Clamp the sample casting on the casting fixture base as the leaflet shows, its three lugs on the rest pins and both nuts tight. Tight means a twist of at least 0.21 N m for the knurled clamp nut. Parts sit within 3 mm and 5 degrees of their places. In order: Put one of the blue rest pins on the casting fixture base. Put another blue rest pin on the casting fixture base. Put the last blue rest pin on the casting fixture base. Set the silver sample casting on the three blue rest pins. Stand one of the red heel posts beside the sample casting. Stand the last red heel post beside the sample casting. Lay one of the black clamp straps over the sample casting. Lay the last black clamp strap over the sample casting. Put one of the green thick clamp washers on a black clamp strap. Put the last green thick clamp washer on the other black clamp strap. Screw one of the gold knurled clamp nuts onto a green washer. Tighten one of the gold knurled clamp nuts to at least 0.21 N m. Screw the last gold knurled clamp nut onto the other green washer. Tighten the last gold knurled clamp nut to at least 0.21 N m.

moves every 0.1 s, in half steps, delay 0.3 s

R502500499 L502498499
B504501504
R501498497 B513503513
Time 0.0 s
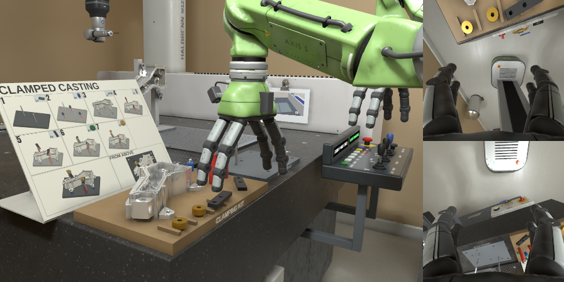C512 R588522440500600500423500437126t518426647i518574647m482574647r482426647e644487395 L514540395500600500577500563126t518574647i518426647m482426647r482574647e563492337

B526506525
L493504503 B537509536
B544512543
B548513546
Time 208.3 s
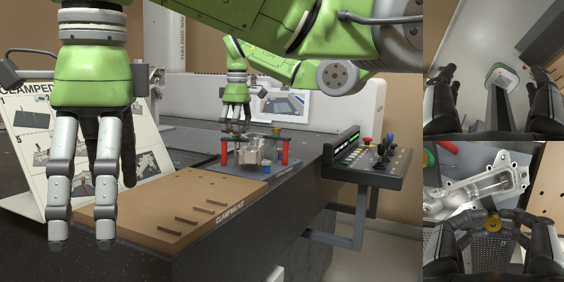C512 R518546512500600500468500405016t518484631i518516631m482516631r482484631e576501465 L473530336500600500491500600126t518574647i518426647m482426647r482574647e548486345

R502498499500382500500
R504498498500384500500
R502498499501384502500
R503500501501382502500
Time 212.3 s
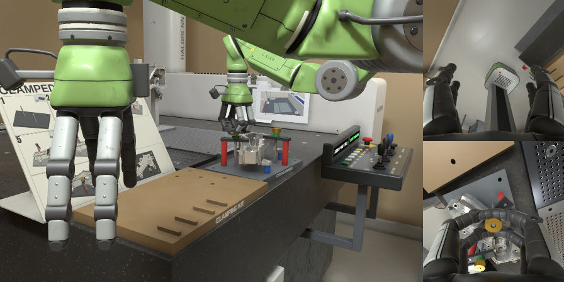C512 R518546512500600500463500593000t519494630i518503630m482505630r482496630e576504465 L473530336500600500491500600126t518574647i518426647m482426647r482574647e548486345

Rt500492501i500513501m500511501r500489501
Ri500507501m500506501r500493501
R502500499500490500500t500499500i500501500m500501500r500499500
R503500501500448500500t500501500
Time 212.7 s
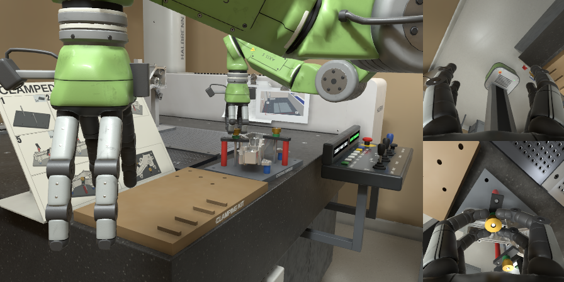C512 R518546512500600500493500600012t519486630i518513630m482514630r482487630e576504465 L473530337500600500491500600126t518574647i518426647m482426647r482574647e548486345

R504500500500406500500i500498500m500498500r500502500
R504498498500388500500
R502498499500382500500
R502500499500382500500
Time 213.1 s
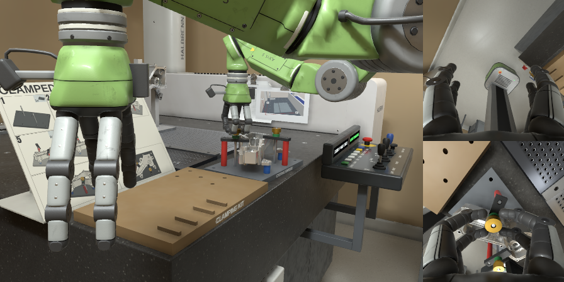C512 R518546512500600500456500590016t519484631i518516630m482516631r482484630e576504465 L473530337500600500491500600126t518574647i518426647m482426647r482574647e548486345

R502498499500384500500
R502498499500384500500
R502498499500384500500
R502498499500382500500
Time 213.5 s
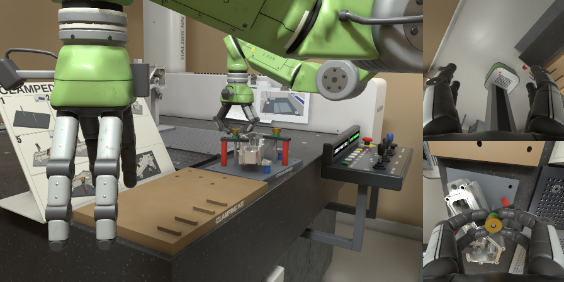C512 R518546512500600500405500532015t519484631i518516630m482515631r482484631e576503465 L473530336500600500491500600126t518574647i518426647m482426647r482574647e548486345

R502500499500382500500
R502498499500382500500e498500501
R502498499500384500500
R502498499500384500500
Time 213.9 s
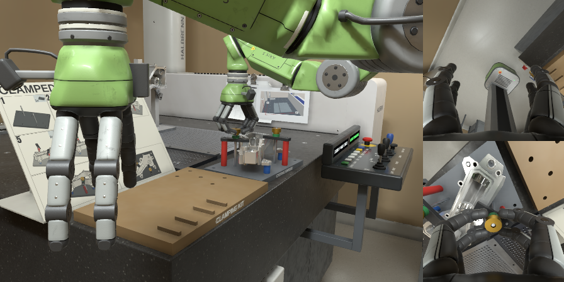C512 R518546512500600500416500446015t519484631i518516630m482515631r482484631e576502465 L473530337500600500491500600126t518574647i518426647m482426647r482574647e548486345

R502500499500382500500
R502498499501384502500
R504498498501384502500
R504498498500382500500
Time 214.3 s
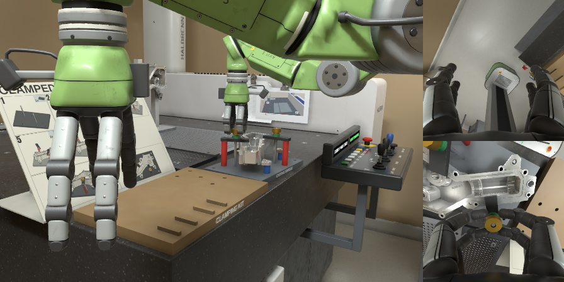C512 R518546512500600500489500401015t519484631i518516630m482515631r482484631e576501465 L473530336500600500491500600126t518574647i518426647m482426647r482574647e548486345

R502498499502382499500
R500498500501384502500
R502500499500384500500
R504500498500382500500
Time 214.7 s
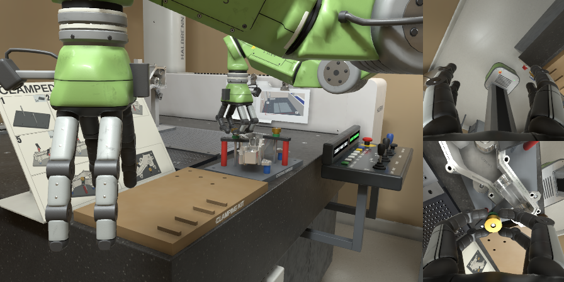C512 R518546512500600500571500430015t519484631i518516630m482515631r482484631e577499465 L473530336500600500491500600126t518574647i518426647m482426647r482574647e548486345

R502498499500382500500t500502500i500497500m500497500r500503500
R502498499501382502500t500504500i500495500m500495500r500505500
R502498499501382502500t500504500m500495500r500505500
R504500498500384500500t500504500i500495500m500495500r500505500
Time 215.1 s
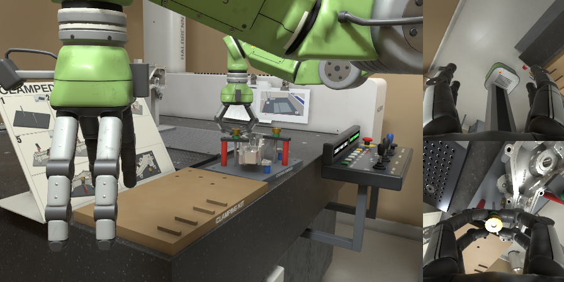C512 R518546512500600500599500512015t519484631i518516630m482515631r482484631e577497465 L473530337500600500491500600126t518574647i518426647m482426647r482574647e548486345

R502498499500392500500t500504500i500495500m500495500r500505500
R502498499500432500500i500495500m500495500r500505500
R502498499500486500500t500504500i500500499m500495500r500500499
R502498499500546500500t500504500r500499500
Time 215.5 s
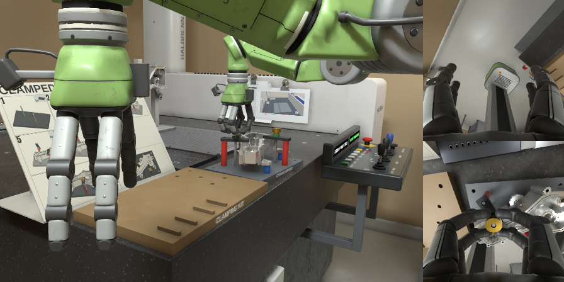C512 R518546512500600500553500585005t519489631i518510631m482510631r482490631e577494464 L473530336500600500491500600126t518574647i518426647m482426647r482574647e548486345

R502500499500594500500t500505499i500501499
R502500499500614500500t500502497i500493497m500494496r500506497
R502500499500618500500t500504496i500488495m500490494r500511495
R502498499500618500500t500507494i500485492m500486491r500515492
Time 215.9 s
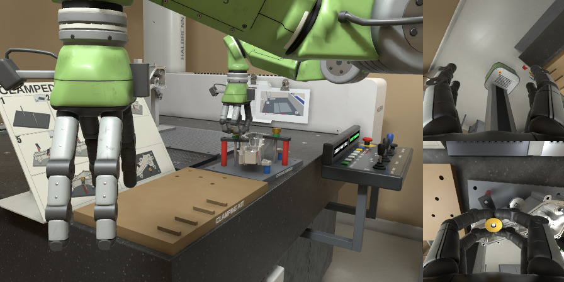C512 R518546512500600500558500581001t519493631i518510630m482506632r482491631e577494464 L473530337500600500491500600126t518574647i518426647m482426647r482574647e548486345

R502498499500618500500m500487492r500513493
R500498500500618500500i500489494
R500496500502616499500
R500496500502618499500
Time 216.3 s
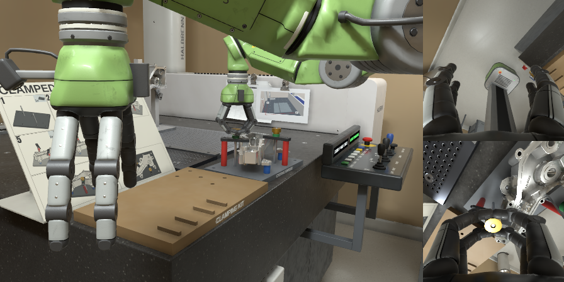C512 R518546512500600499600500505000t519494629i518506629m482505630r482494630e577497464 L473530337500600500491500600126t518574647i518426647m482426647r482574647e548486345

R500498500500618500500
R502498499500618500500m500487492
R502498499500618500500
R502498499500618500500i500489493
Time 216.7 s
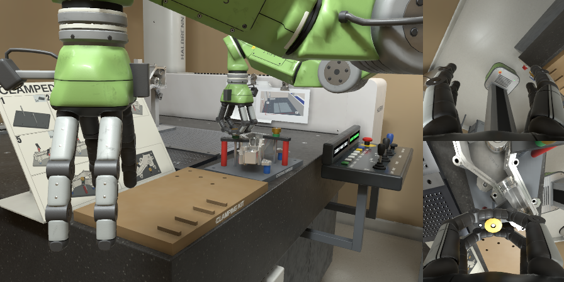C512 R518546512500600500566500425000t519494629i518506630m482505631r482494630e577499465 L473530336500600500491500600126t518574647i518426647m482426647r482574647e548486345

R502498499500616500500
R502498499500616500500
R502498499500618500500
R502498499500618500500
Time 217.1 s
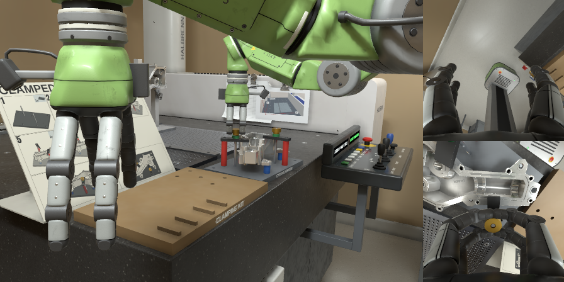C512 R518546512500600500482500402000t519494629i518506630m482505630r482494630e577501465 L473530336500600500491500600126t518574647i518426647m482426647r482574647e548486345

R502498499500616500500
R502498499500618500500
R502498499500618500500
R502498499498618501500
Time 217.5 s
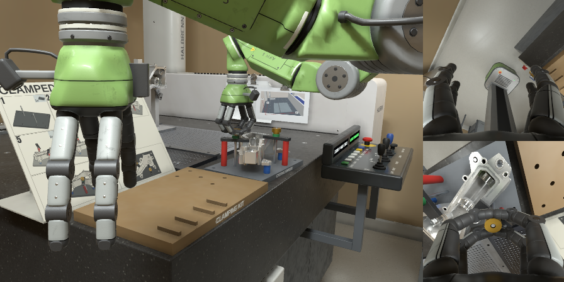C512 R518546512500600500412500452000t519494629i518506630m482505630r482494630e576503465 L473530337500600500491500600126t518574647i518426647m482426647r482574647e548486345

R504498498501618502500r500512493
R504496498500618500500
R503498497500616500500
R501498497500616500500t500503498i500494496m500493495r500506495
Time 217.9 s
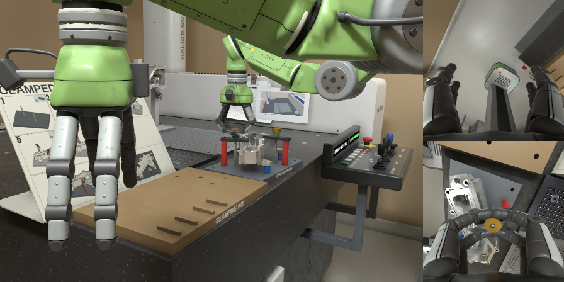C512 R518546512500600500408500539000t519494629i518506630m482504630r482495630e576504466 L473530337500600500491500600126t518574647i518426647m482426647r482574647e548486345

R501496497501600502500t500496499i500503499m500503498r500497498
R501498497501518502500t500491501i500509501m500510500r500490500
R501498497500430500500t500491502i500510501m500512501r500489501
R501496497500390500500t500492502i500510502m500511502r500490502
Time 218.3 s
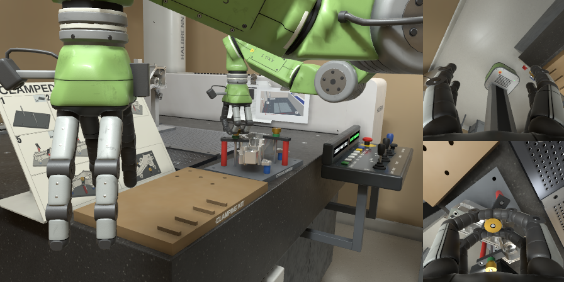C512 R518546512500600500472500596000t519494630i518506630m482504630r482495630e576504466 L473530337500600500491500600126t518574647i518426647m482426647r482574647e548486345

R502498499500382500500t499497501i500505501m500506501
R502498499500382500500t499500500i500501500m500501500r500499500
R502500499500384500500i500499500r500501500
R502500499500384500500
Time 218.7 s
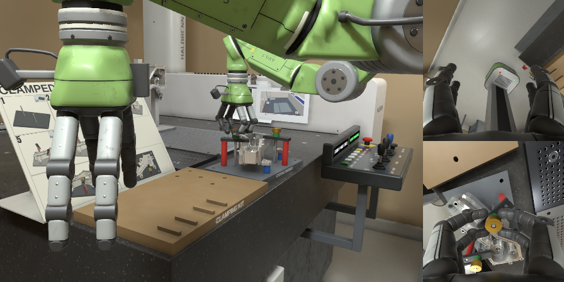C512 R518546512500600500429500570017t519484631i518516631m482516631r482484631e576504465 L473530336500600500491500600126t518574647i518426647m482426647r482574647e548486345

R504498500500382500500
R504498498500382500500
R502498499500382500500
R502500499500384500500
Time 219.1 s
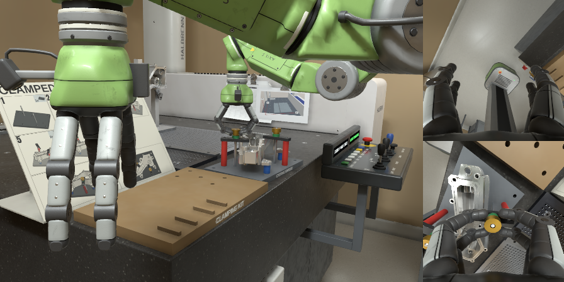C512 R518546512500600500401500489016t518484631i518516631m482516631r482484631e576503465 L473530337500600500491500600126t518574647i518426647m482426647r482574647e548486345

R502498499501384502500
R502498499500382500500
R502498499500382500500
R502500499500382500500
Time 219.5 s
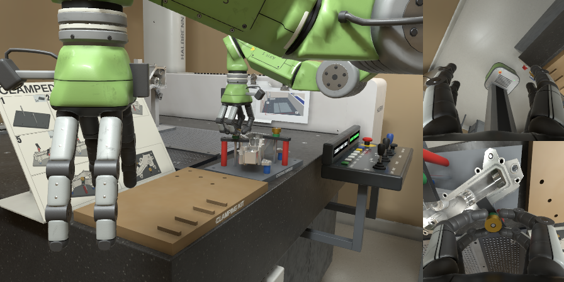C512 R518546512500600500447500415016t518484631i518516631m482516631r482484631e576502465 L473530336500600500491500600126t518574647i518426647m482426647r482574647e548486345

R502500499501384502500
R502498499501384502500
R504498498500382500500
R502498499502382499500
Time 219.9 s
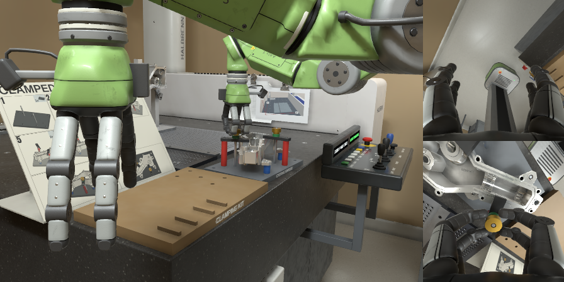C512 R518546512500600500534500406016t518484631i518516631m482516631r482484631e576500465 L473530337500600500491500600126t518574647i518426647m482426647r482574647e548486345

R502498499501382502500e502496499
R502498499501384502500
R502498499500384500500t500503500i500497500m500497500r500503500
R504500498500382500500t500505500i500495500m500495500r500505500
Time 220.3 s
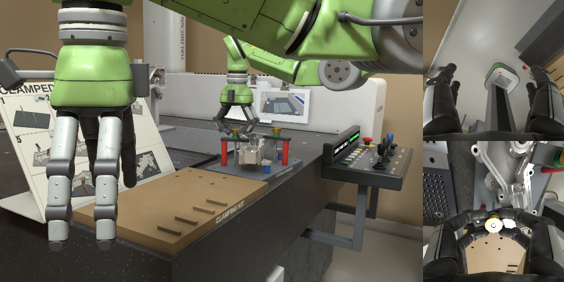C512 R518546512500600500598500479016t518484631i518516631m482516631r482484631e577498465 L473530336500600500491500600126t518574647i518426647m482426647r482574647e548486345

R502498499500382500500i500495500m500495500r500505500
R502498499500384500500t500504500i500495500m500495500r500505500
R502498499501392502500t500504500i500495500m500495500r500505500
R502498499501432502500i500495500m500500499r500505500
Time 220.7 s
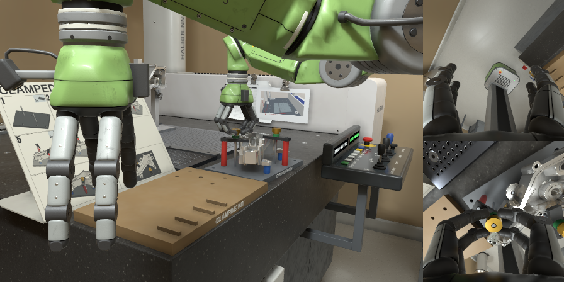C512 R518546512500600500584500554009t518488631i518513631m482513631r482487631e577496464 L473530337500600500491500600126t518574647i518426647m482426647r482574647e548486345

Rt500504500i500499500r500501500
Rt500500499i500498499m500499499r500501499
R503500501500500500500t500502497i500494496m500493497r500506496
Rt500504496i500490494m500489495r500510494
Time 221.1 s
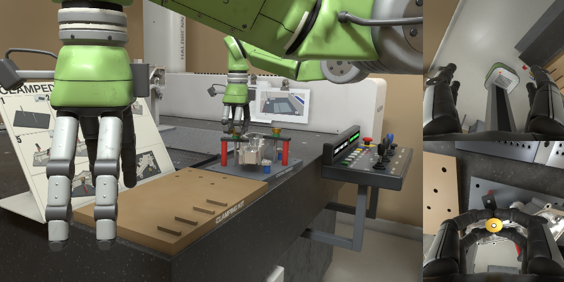C512 R518546512500600500536500593001t518492631i518509632m482510631r482492631e578494464 L473530336500600500491500600126t518574647i518426647m482426647r482574647e548486345

R502498499500508500500t500506496i500488493m500488494r500511493
R502498499500550500500t500510493i500484489m500485490r500516489
R502498499500594500500t500512492i500482487m500482488r500519487
R502496499500614500500t500513491i500481486m500481487r500519486
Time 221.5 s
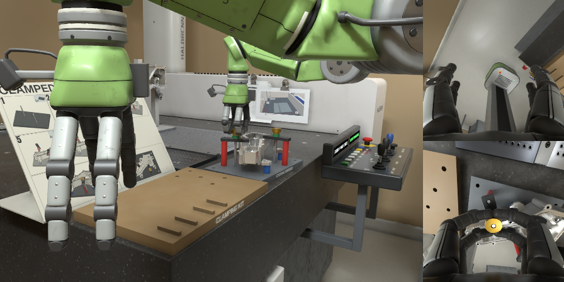C512 R518547512500600500536500593000t518493630i518507630m482507629r482493630e578494464 L473530337500600500491500600126t518574647i518426647m482426647r482574647e548486345

R502496499500618500500t500514490i500479484m500479485r500521484
R502496499500618500500t500515489i500477482m500477483r500523482
R502496499500616500500t500516488i500477481m500476482r500524481
R502496499500616500500
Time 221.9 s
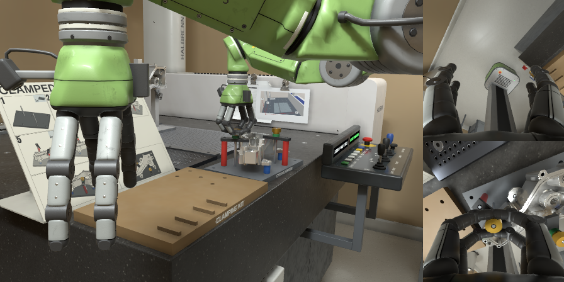C512 R518547512500600500588500548000t518494629i518505629m482506629r482495629e577496464 L473530337500600500491500600126t518574647i518426647m482426647r482574647e548486345

R502496499500618500500
R502496499500618500500
R502496499500618500500i500476481
R502496499500618500500
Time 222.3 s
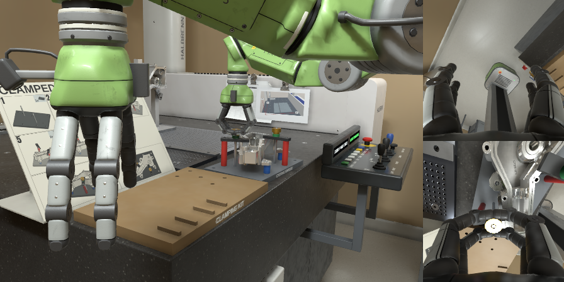C512 R518547512500600500587500451000t518495629i518505629m482505629r482495629e577499465 L473530337500600500491500600126t518574647i518426647m482426647r482574647e548486345

R501496497500616500500
R501496497500616500500
R502496499500618500500
R502496499500618500500
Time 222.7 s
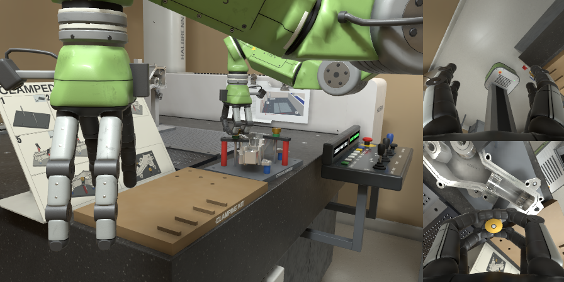C512 R518547512500600500516500401000t518495629i518505629m482505629r482495629e577501465 L473530337500600500491500600126t518574647i518426647m482426647r482574647e548486345

R501496497500618500500
R501496497500618500500
R502496499498618501500
R502496499498618501500
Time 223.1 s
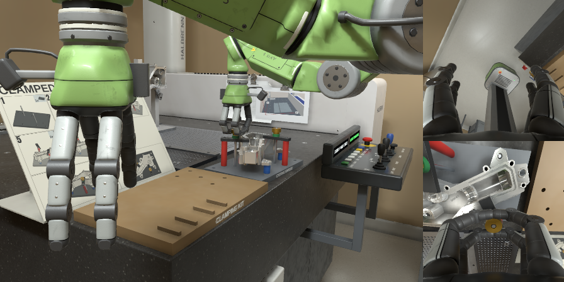C512 R518547512500600500442500419000t518495629i518505629m482505629r482495629e577502465 L473530337500600500491500600126t518574647i518426647m482426647r482574647e548486345

R502496499500618500500
R502496499500616500500
R502496499500616500500r500525480
R502496499500618500500
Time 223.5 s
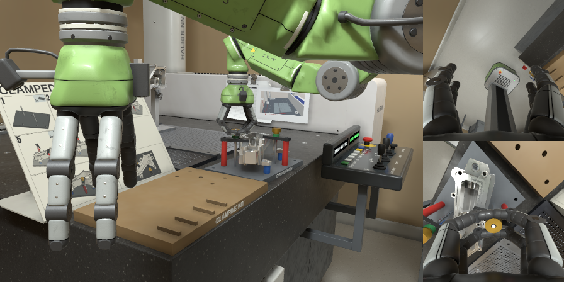C512 R518547512500600500400500496000t518495629i518505629m482505629r482495629e576504465 L473530337500600500491500600126t518574647i518426647m482426647r482574647e548486345

R502496499500618500500r500524481
R502496499500618500500t500510492i500484487m500483487r500517487
R502496499500602500500t500499499i500498497m500498497r500502497
R502496499501518502500t500491502i500510501m500509501r500491501
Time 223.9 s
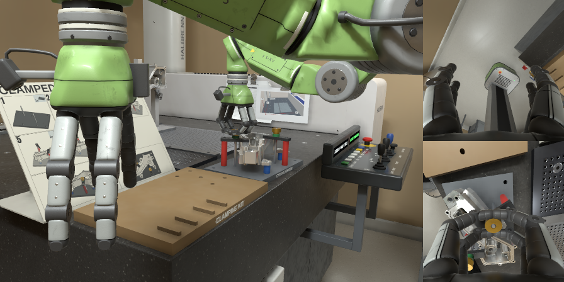C512 R518547512500600500434500575000t518495629i518505629m482505629r482495629e576504465 L473530337500600500491500600126t518574647i518426647m482426647r482574647e548486345

R502496499501428502500t500491502i500511502m500511502r500490501
R502496499500390500500t500491502i500512502m500511502r500491501
R501500497499382498500i500507501m500507501r500494500
R501500497500382500500t500499499i500502500m500502500r500498500
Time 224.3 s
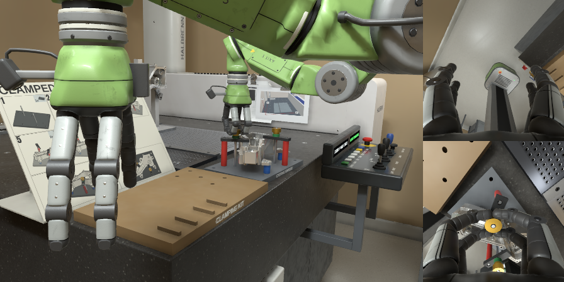C512 R518547512500600500466500594003t518490630i518509629m482509629r482490630e576505465 L473530337500600500491500600126t518574647i518426647m482426647r482574647e548486345

R502500499500382500500t500501499i500499500m500499500
R504500500500382500500r500501500
R504500498500382500500
R502498499500382500500
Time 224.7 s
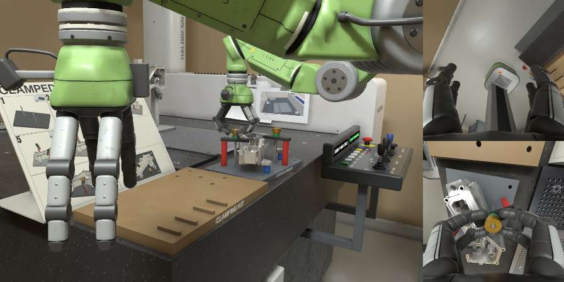C512 R518547512500600500402500522017t518484630i518517631m482517631r482483630e576504465 L473530336500600500491500600126t518574647i518426647m482426647r482574647e548486345

R502498499500384500500
R502500499500382500500
R502498499500382500500
R502498499500384500500
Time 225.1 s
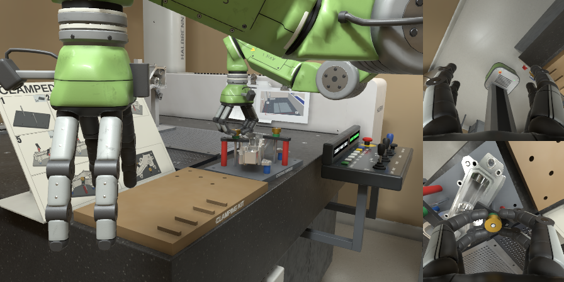C512 R518547512500600500416500446016t518484630i518516631m482516631r482484630e576503465 L473530336500600500491500600126t518574647i518426647m482426647r482574647e548486345

R502498499501384502500
R504498498501382502500
R504498498502382499500
R502498499502384499500
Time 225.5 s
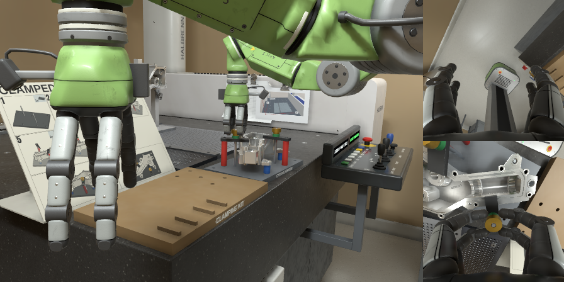C512 R518547512500600500489500401016t518484630i518516631m482516631r482484630e576501465 L473530337500600500491500600126t518574647i518426647m482426647r482574647e548486345

R502498499500384500500
R502500499500384500500
R502500499500384500500e500496500
R502498499500382500500
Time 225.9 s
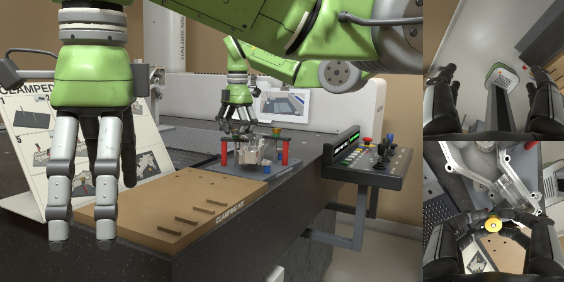C512 R518547512500600500579500438016t518484630i518516631m482516631r482484630e577499465 L473530336500600500491500600126t518574647i518426647m482426647r482574647e548486345

R502498499501382502500t500502500i500497500m500497500r500502500
R502498499500382500500t500504500i500495500m500495500r500505500
R502498499500382500500i500495500m500495500
R502500499500384500500t500504500i500495500m500495500r500505500
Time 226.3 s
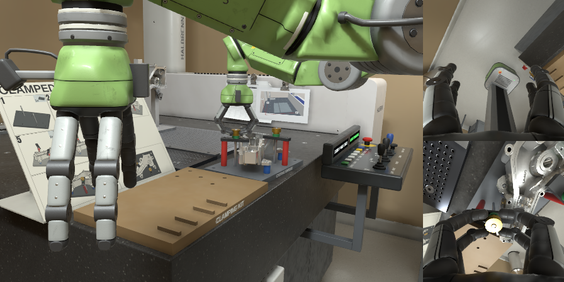C512 R518547512500600500599500512016t518485630i518516631m482515631r482484630e577498464 L473530337500600500491500600126t518574647i518426647m482426647r482574647e548487345

R502500499500392500500t500503500i500495500m500495500r500505500
R502498499500432500500t500503500i500500499m500495500r500505500
R502498499500486500500t500504500m500501500r500505500
R502498499500546500500t500504500r500499500
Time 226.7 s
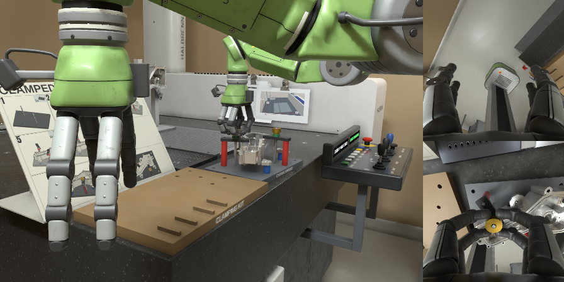C512 R518547512500600500545500589004t518490630i518510631m482509631r482490630e577494464 L473530336500600500491500600126t518574647i518426647m482426647r482574647e548487345

R502498499501594502500t500504500
R503498501501614502500t500502498i500495498m500493497r500505497
R503500501498618501500t500508493i500485491m500481489r500517490
R503500501500618500500t500514487i500476483m500474480r500525482
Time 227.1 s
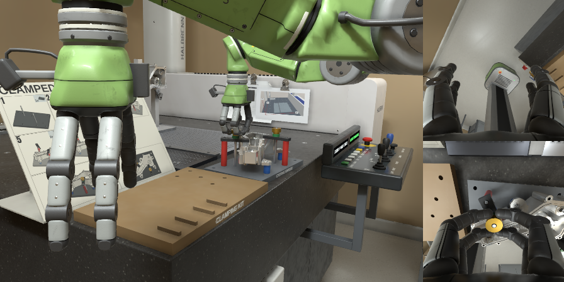C512 R518547512500600500558500581003t518492631i518511630m482510631r482492631e577494464 L473530336500600500491500600126t518574647i518426647m482426647r482574647e548487345

R502498499500618500500t500516487i500477482m500475479r500524480
R502496499500618500500t500515489i500479484m500476481r500523481
R502496499500616500500
R502496499500616500500t501515490r500524481
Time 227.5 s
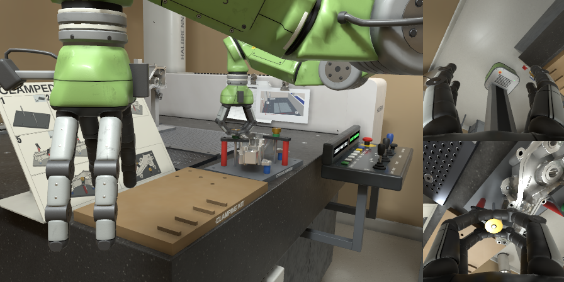C512 R518547512500600500600500505000t518495628i518505628m482506629r482496629e577497464 L473530337500600500491500600126t518574647i518426647m482426647r482574647e548487345

R502496499500618500500i500479483m500475480
R502498499500618500500t500515489i500478483r500524480
R501498497500618500500t500515488i500477481m500474479r500525479
R501498497500618500500
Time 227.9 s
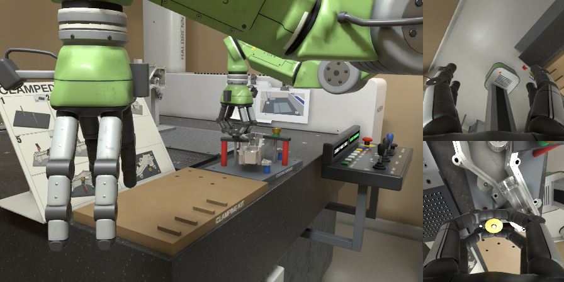C512 R518547512500600500566500425000t519496629i518505629m482506630r482496630e577500465 L473530337500600500491500600126t518574647i518426647m482426647r482574647e548487345

R501498497500618500500t500516488
R501498497500618500500i500477481
R501498497500616500500t500515489i500479483m500475481r500523481
R501498497500616500500t500513491i500481486m500478484r500520484
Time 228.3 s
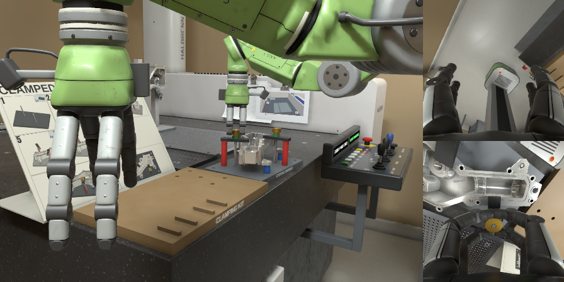C512 R518547512500600500482500402000t519496629i518505629m482505631r482497630e577502465 L473530337500600500491500600126t518574647i518426647m482426647r482574647e548487345

R501500497498616501500t500511492i500483488m500480486r500518486
R502500499498618501500t500510493i500485489m500483487r500516488
R502500499500618500500m500483488
R502500499500618500500i500486489
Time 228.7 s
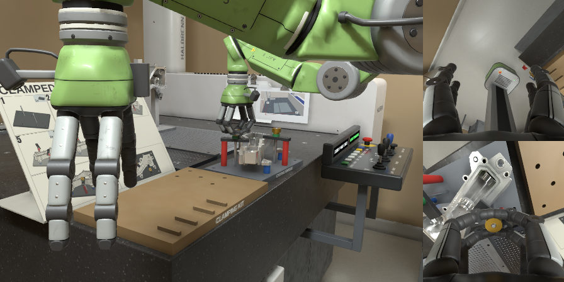C512 R518547512500600500412500452000t519497630i518505630m482505631r482496631e576503465 L473530337500600500491500600126t518574647i518426647m482426647r482574647e548487345

R502500499500618500500i500485489
R502500499500618500500t500512491i500483487m500480485r500518486
R502500499500620500500t500514490i500482485m500478483r500519484
R503500497498620501500t499512491i500484487m500480485r500517486
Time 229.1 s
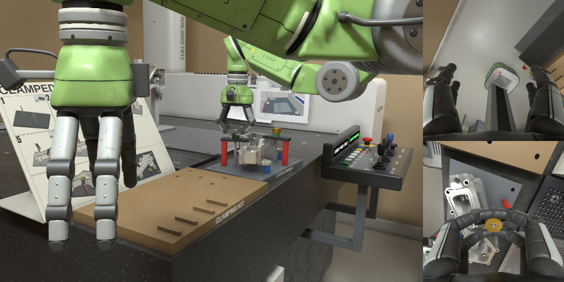C512 R518547512500600500408500539000t519496630i518504630m482506631r482497631e576504465 L473530336500600500491500600126t518574647i518426647m482426647r482574647e548487345

R501498497500610500500m500479485r500517485
R501500497500570500500i500484488m500480486r500516486
R501498497t500512492i500485488
Rr500516487
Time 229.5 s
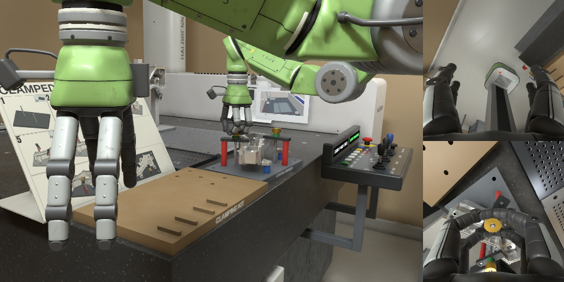C512 R518547513500600500472500596000t519496630i518504630m482506631r482498631e576505466 L473530337500600500491500600126t518574647i518426647m482426647r482574647e548487345

Rt500511493i500486489m500481488r500514488
Rt500510493i500487490m500482488
R502498499500498500500t500505495i500493493m500488492r500508492
R502498499498486501500t500496499i500504498m500500497r500496497
R502498499498446505500t500489501i500511500m500508499r500488499
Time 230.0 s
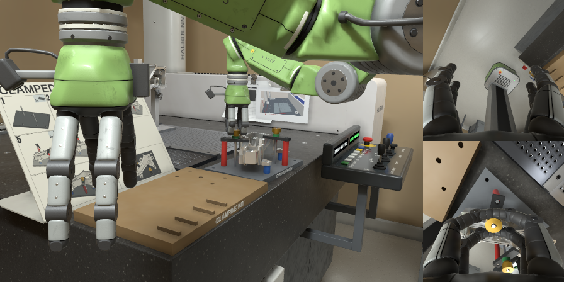C512 R518547512500600500491500600000t519496630i518503630m482506631r482498631e576505465 L473530337500600500491500600126t518574647i518426647m482426647r482574647e548487345

R502498499497406508500t500489502i500512501m500510500r500487500
R502494499495390509500t500491502i500511502m500510501r500488502
R502496499494386507500t500497500i500506501r500493501
R502498499492386508500i500502500m500502500r500498500
